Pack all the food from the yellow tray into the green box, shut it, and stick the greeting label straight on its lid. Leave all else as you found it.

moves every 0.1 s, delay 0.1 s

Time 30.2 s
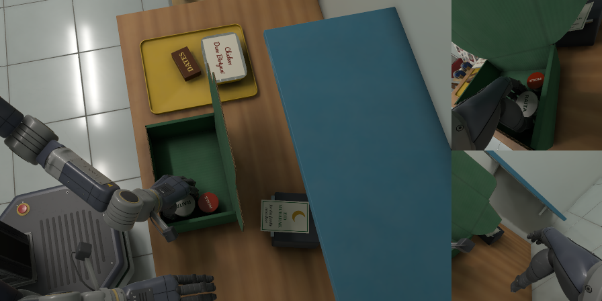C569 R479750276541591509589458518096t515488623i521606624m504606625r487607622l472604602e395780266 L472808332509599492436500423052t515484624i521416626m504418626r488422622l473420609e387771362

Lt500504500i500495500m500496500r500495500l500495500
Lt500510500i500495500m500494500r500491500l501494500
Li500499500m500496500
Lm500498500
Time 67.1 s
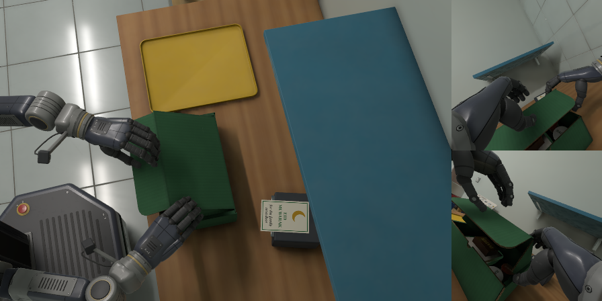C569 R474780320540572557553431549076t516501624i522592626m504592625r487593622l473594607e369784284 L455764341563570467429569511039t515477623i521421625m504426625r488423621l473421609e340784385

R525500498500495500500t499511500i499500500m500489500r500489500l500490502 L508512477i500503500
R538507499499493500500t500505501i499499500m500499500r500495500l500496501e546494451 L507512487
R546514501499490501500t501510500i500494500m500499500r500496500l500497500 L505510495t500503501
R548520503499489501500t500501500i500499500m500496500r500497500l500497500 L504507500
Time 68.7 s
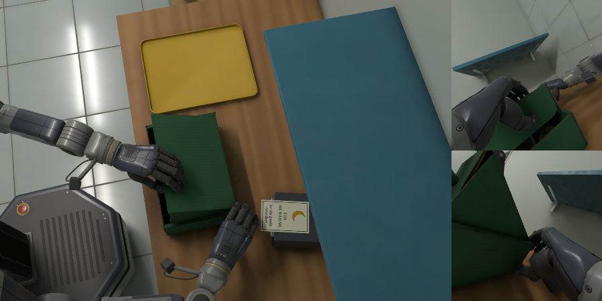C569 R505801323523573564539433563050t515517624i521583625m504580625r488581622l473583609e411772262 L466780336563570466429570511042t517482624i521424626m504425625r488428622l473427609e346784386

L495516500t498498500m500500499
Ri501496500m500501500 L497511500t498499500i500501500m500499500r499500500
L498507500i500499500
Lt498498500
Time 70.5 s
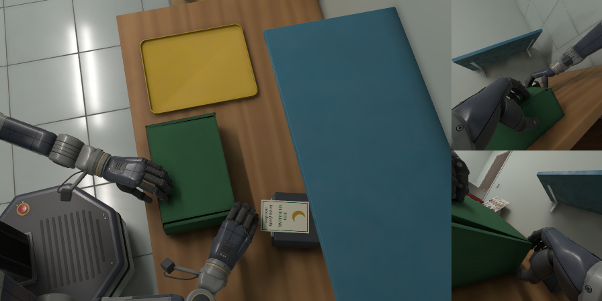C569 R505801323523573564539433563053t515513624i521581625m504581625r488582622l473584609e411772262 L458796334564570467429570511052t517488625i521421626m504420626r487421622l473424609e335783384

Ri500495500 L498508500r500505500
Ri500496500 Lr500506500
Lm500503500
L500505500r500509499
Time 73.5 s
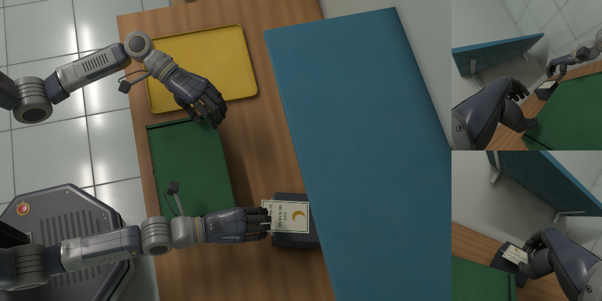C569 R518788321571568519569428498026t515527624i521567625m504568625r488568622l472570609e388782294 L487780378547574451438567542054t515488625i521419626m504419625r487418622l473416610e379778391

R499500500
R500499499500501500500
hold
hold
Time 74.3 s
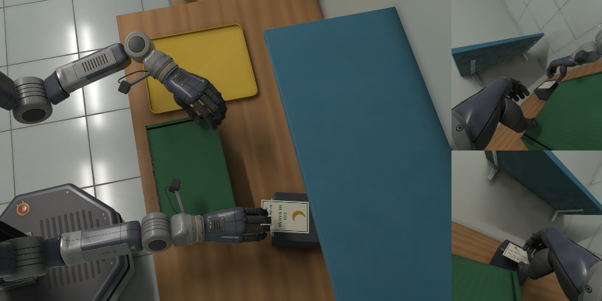C569 R518790321571568517569428497026t515527624i521567625m504568625r488568622l472570609e387782297 L487780378547574451438567542054t515488625i521419626m504419625r487418622l473416610e379778391

R504511500
R507507499t500502500i500498500m500498500r500498500l500498500
R508503499t500504499i500499500m500500501
R507500499t500503500i500498500m500498500r500496500l500497500
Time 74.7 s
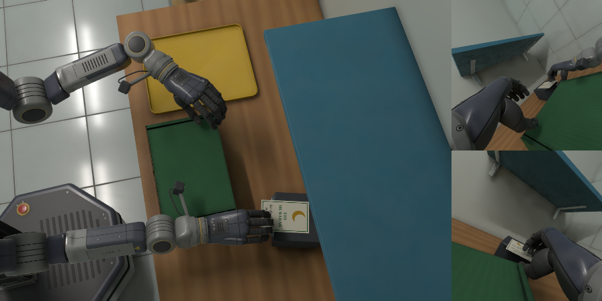C569 R521795321571568517570428497024t515527624i521566625m504567625r488567622l472569609e390781299 L487780378547574451438567542054t515488625i521419626m504419625r487418622l473416610e379778391

R504498499t500504500i500496500m500495500r500494500l500495500
R501498499l500495500
R500498500t500503500i500496500m500495500r500495500l500495500
R499497500t500503500i500496500m500495500l500496500
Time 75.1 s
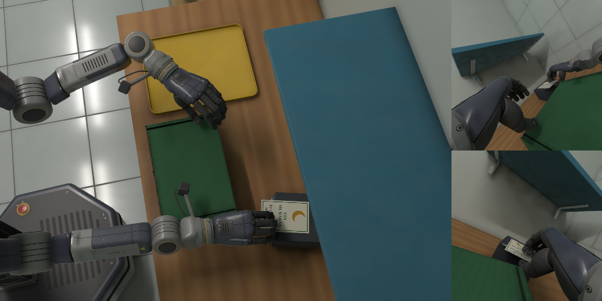C569 R522795320571568517570428497016t515532624i521563625m504562625r488561622l473564609e391781299 L487780378547574451438567542054t515488625i521419626m504419625r487418622l473416610e379778391

Rt500503500i500496500
R499498499i500499500m500499500
Ri500499500m500499500
Rt500504500i500496500r500494500l500495500
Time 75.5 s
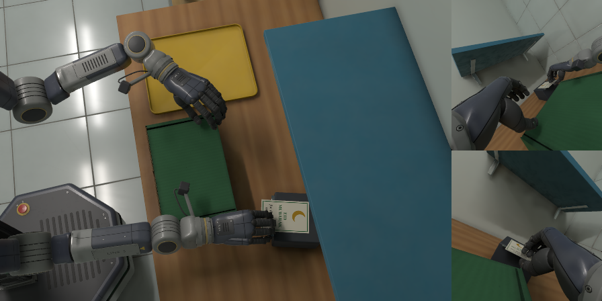C569 R523794320571568517570428497009t515535624i521559625m504559625r488559622l473561609e391781298 L487780378547574451438567542054t515488625i521419626m504419625r487418622l473416610e379778391

Rm500500501
Rt500504500i500496500r500494500l500495500
R499500500t500499500i500496500r500499499l500496500
Ri500496500m500500499
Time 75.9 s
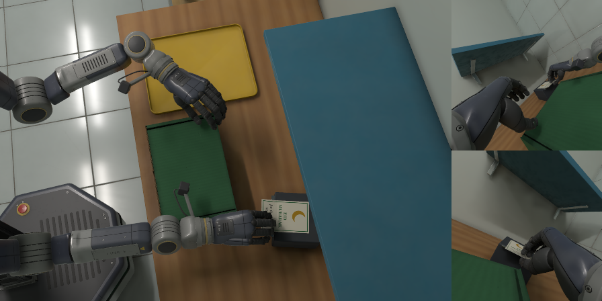C569 R522794320571568517569428497005t515536625i521555625m504559626r487556623l472555609e391781298 L487780378547574451438567542054t515488625i521419626m504419625r487418622l473416610e379778391

Rt500503499i500499500m500498499r501497499l500498500
Rt500509498i500499499m500497499r500498499
Rt501512497i500498499m500497499
Rt501511497i500497498m500497499r500497499
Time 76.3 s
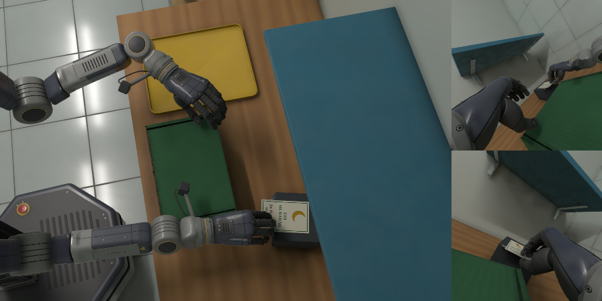C569 R522794320571568517569428497003t515538624i521555625m504558626r487556622l473553609e391781298 L487780377547574451438567542054t515488625i521419626m504419625r487418622l473416610e379778391

Ri500494498m500495498r501497499
Ri500493497r501496499
hold
hold
R499500500
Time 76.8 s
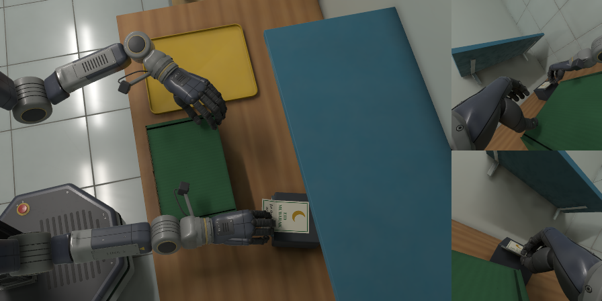C569 R523793320572568517569428497000t516540624i521554625m504557625r487555622l473553609e391781298 L487780377547574451438567542054t515488625i521419626m504419625r487418622l473416610e379778391

R499496500
R498490500t501508497m501496498
R497483500l500499500
R495474500
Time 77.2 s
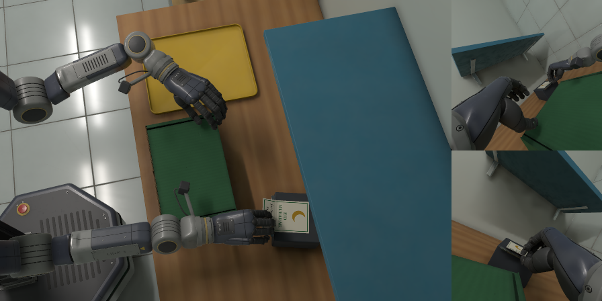C569 R522790320571568517570428497000t516543623i521553624m504553624r488553621l473553609e392781296 L488780378547574451438567542054t515488625i521419626m504419625r487418622l473416610e379778391

R492468500t500503499m500500501
R488466502
R484466504500499499500
R478470508500497497500
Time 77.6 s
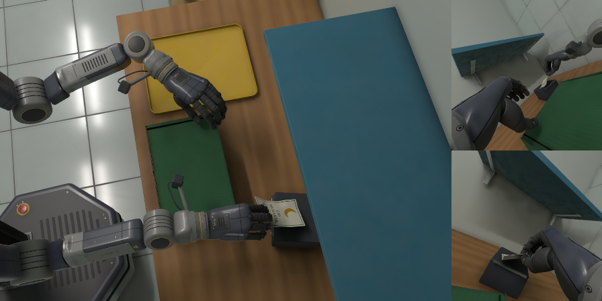C569 R519777321571568517569428497000t515543623i521553624m504554625r488552621l473552609e391782293 L487780377547574451438567542054t515488625i521419626m504419625r487418622l473416610e379778391

R472477513501495495500t501504499
R465485519501492494500m500500499
R461490524500491493500t502505498i499495498
R459495526500491492500t502504499
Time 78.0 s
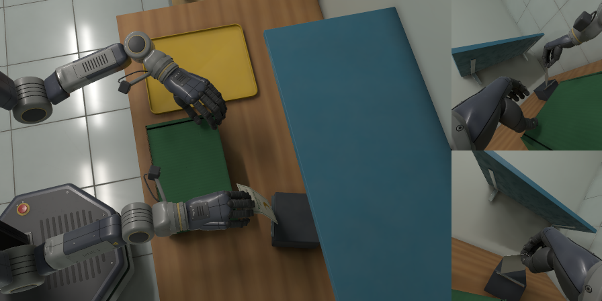C569 R506768328574562525564423502000t515543623i521553624m504554624r488552621l473552609e381784288 L487780378547574451438567542054t515488625i521419626m504419625r487418622l473416610e379778391

R459498527501492493500t502505498i499494498m500499500
R459501526501493495500
R459503526501494496500t502503499i500495498
R462504524501496496500t502502499i500496498m500501500
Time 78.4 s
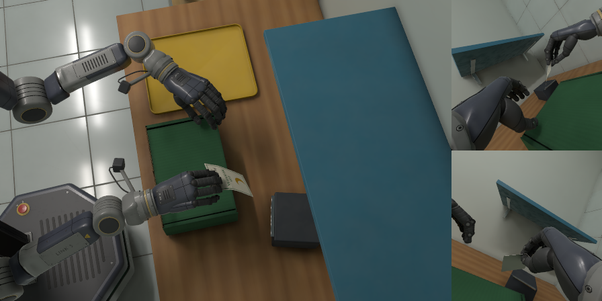C569 R488768340576555533556418509000t515542623i521552625m504554624r488552621l473552609e370784279 L487780378547574451438567542054t515488625i521419626m504419625r487418622l473416610e379778391

R468503521501497497500t502499500i500498499
R477501515500497498500
R486501509500498499500
R493501504t501502500
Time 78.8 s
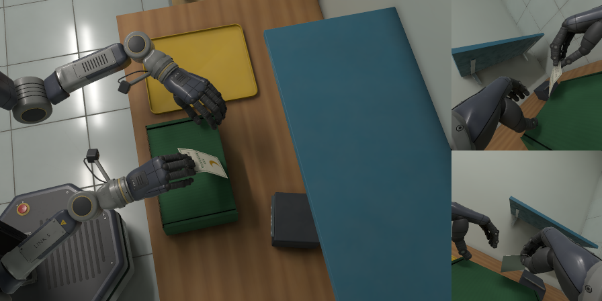C569 R476769348577552537552415511000t516540623i521552624m504555624r488552621l473552609e367784274 L487780378547574451438567542054t515488625i521419626m504419625r487418622l473416610e379778391

hold
hold
hold
hold
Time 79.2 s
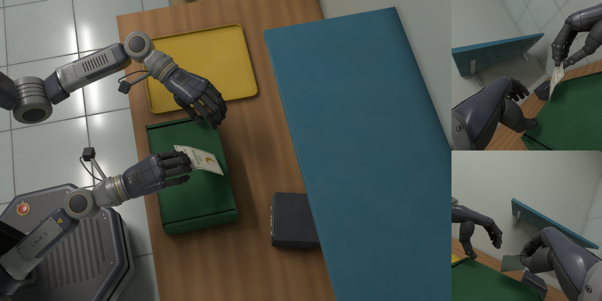C569 R475769349577552538552415511000t516541624i521552624m504555624r488552621l473552609e367784274 L487780378547574451438567542054t515488625i521419626m504419625r487418622l473416610e379778391

hold
R500500499
hold
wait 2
R499500500503501501500
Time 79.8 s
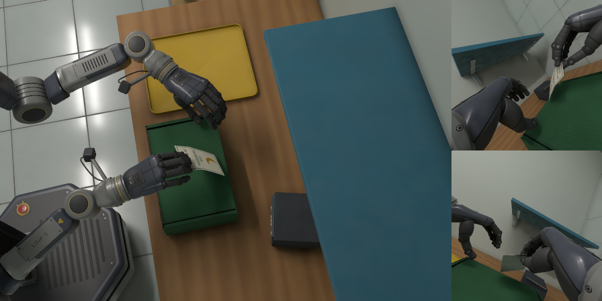C569 R475769349577552538552415511000t516541624i521552624m504555624r488552621l473552609e367784274 L487780378547574451438567542054t515488625i521419626m504419625r487418622l473416610e379778391

R498501499506502502500
R497503499510504503500
R497504499513506504500
R497503499515506504500
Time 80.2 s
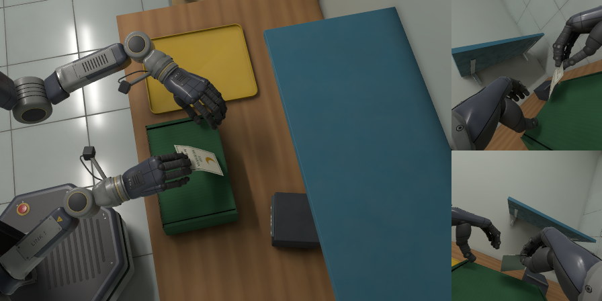C569 R475770348577550540556417496000t516541624i521552624m504555624r488552621l473552609e367784274 L487780378547574451438567542054t515488625i521419626m504419625r487418622l473416610e379778391

R497504499516506505500
R497506499515506505500
R497507499512506504500
R496512499508504503500
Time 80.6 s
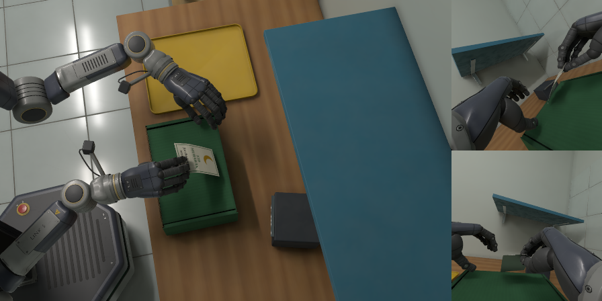C569 R474773348577546544560425473000t516541624i521552624m504555624r488552621l473552609e368784274 L487780378547574451438567542054t515488625i521419626m504419625r487418622l473416610e379778391

R495517499504502502500
R492520498
R490520498
R489520498
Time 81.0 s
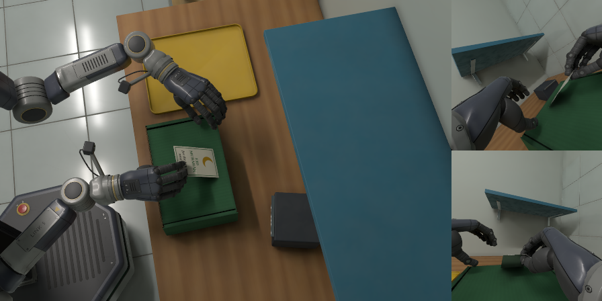C569 R471781348577546544561427469000t516541624i521552624m504555624r488552621l473552609e367784272 L487780378547574451438567542054t515488625i521419626m504419625r487418622l473416610e379778391

R489519498
R492514498
R495509498
R497504499
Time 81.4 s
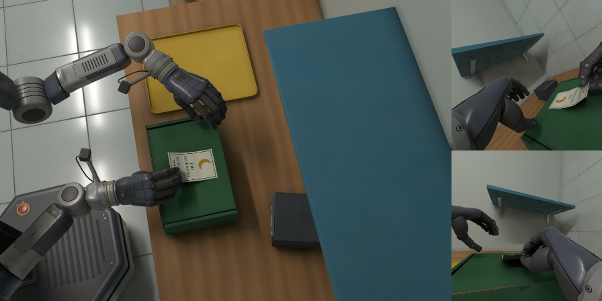C569 R468787347577546544561427470000t516541624i521552624m504555624r488552621l473552609e366783269 L487780378547574451438567542054t515488625i521419626m504419625r487418622l473416610e379778391

hold
hold
Rt501504499i499497499
Rm500499500 L500499498
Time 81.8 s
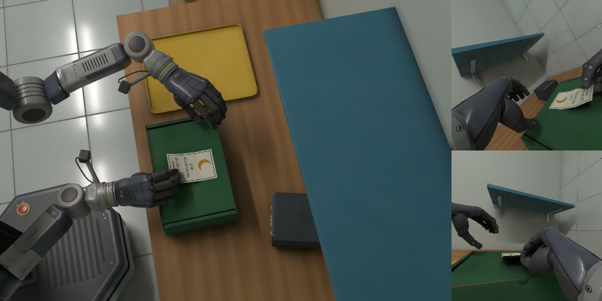C569 R468788347577546544561427470000t516541624i521552624m504555624r488553621l473552609e366783269 L487780378547574451438567542054t515488625i521419626m504419625r487418622l473416610e379778391

L502500492
L505500484
L510501472
Rr500499500 L514502464
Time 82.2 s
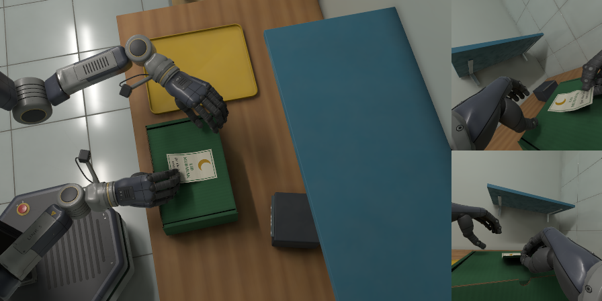C569 R468788347577546544561427470000t516541624i520552624m504555625r488553621l473552609e366783269 L489780373547574451438567542054t515488625i521419626m504419625r487418622l473416610e380777389

Rt500504499 L512504464
L508506469
Rr500498499 L504510478
Rm500498499 L501512487
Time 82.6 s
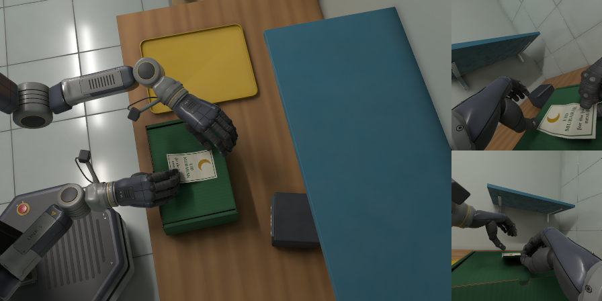C569 R468788347577546544561427470000t516541624i520552624m504555625r488552622l473552609e366783269 L494783358546574451438566542054t515488625i521419626m504419625r487418622l473416610e382777386

L499510494
Rt501503499i500497499r500499500 L497508498
R500499500t500501500i500499500m500499500r501500500 L493507498t500505500
R501498500t500499500i500501500m500501500r500501500l500501500 L489506496t500507500
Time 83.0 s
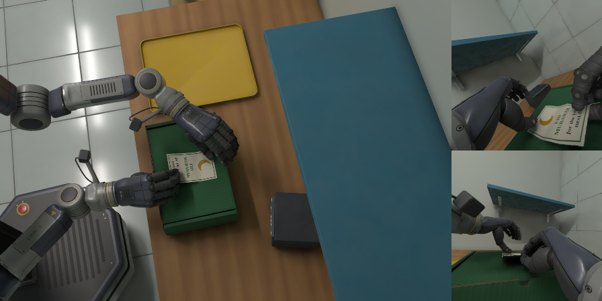C569 R468788347577546544561427470000t515541624i521552625m504554624r487552621l473552609e366783269 L494785356547574451438567542048t515481624i521419626m504419625r487418622l473416610e380778386

R501497500t500498500i500502500m500503500r500503500l500503500 L488504496t501510500
R501497500t500496500i500504500m500505500r499504500l500504500 L490504497t501513500
Rt500495500i500505500m500505500r500505500l500505500 Lt501514500
Rt500491500i500507500m500506500r500509500l500511500 L496503499t501515501
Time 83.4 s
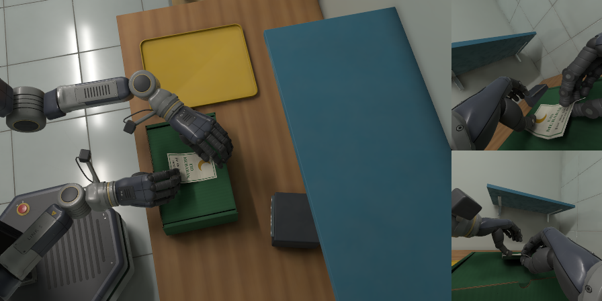C569 R468787347577546544561427470004t515538624i521556625m504559624r487556621l473556609e366783270 L491786355547574451439567542047t514481623i521419626m504419625r487418622l473416610e377779385

Rt500490501i500506501m500504501 Lt501516501
R499499500t501490501i500505501m500503501 Lt501517501
Rr500502500 Lt501517500
Rt502495500 Lt502518500
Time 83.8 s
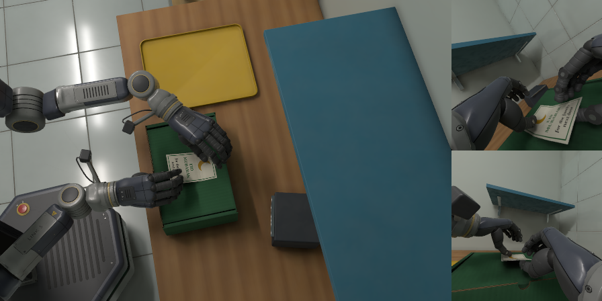C569 R468787347577546544561427469019t513529624i521563625m504563625r487563621l473565609e366783270 L491785355547573451439567542049t514483624i521419626m504419625r487418622l473416610e377779385

Lt502519500
Rt503498500 Lt502519500
Lt501520500
R498499501t503500501 Lt501520499
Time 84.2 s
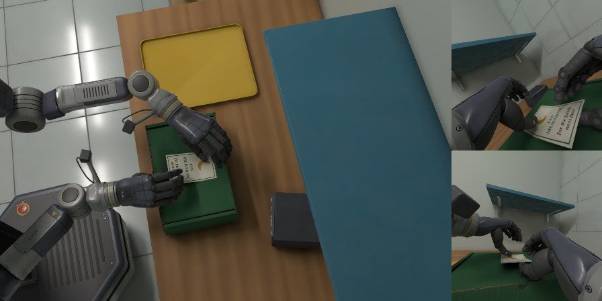C569 R468787347577546544561427470021t514527624i521563625m504563625r487563621l473565609e366783270 L491785355547573451439567542050t515484624i521419626m504419625r487418622l473416610e377779385

R495499500t503500501 Lt501521499
R491499500t503500501 L497507500
R484498498t503501500 Lt500520499
R477498496t501501500 Lt499520499
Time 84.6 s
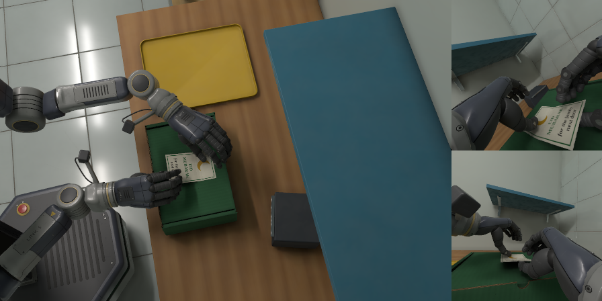C569 R466787347577546544561427470020t516528625i521563625m504563625r487563621l473565609e365783267 L490785355547573451439567542053t517487624i521419626m504419625r487418622l473416610e377779385

R471499493t499502500 Lt498520499
R469500494498500500500t498502500 Lt498520498
R476502497492499499500 Lt498519498
R484505501487499499500
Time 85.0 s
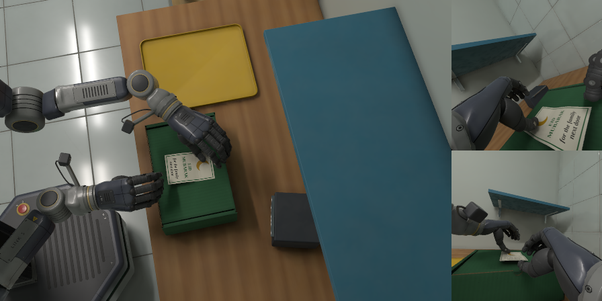C569 R454786344577547543561426472018t516530625i521563625m504563625r487563621l473565609e362780260 L490784355547573451439567542053t516487624i521419626m504419625r487418622l473416610e377779385

R490508503485500500500 Lt498517499
R492509505483499500500 Lt498515499
R493509505482499500500 L498508500t498514498
R493509504483499499500 L498507498t498514498
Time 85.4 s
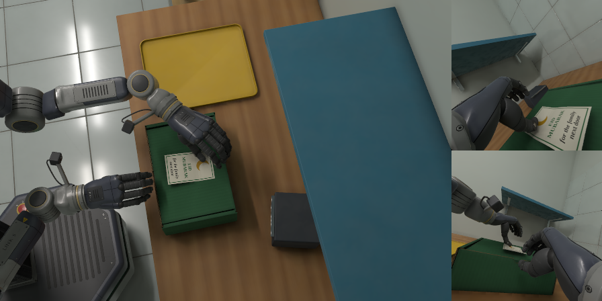C569 R449790345577555532561421491018t515530625i521563625m504563625r487563621l473565609e362780259 L490785355547573451439567542053t516487623i521419626m504419625r487418622l473416610e377779385

R494510504484499499500 L499507496t498513498
R496512504485500500500 L499506493t499511499
R500516504489500500500 L496506492
R505519503494500500500 L493507491
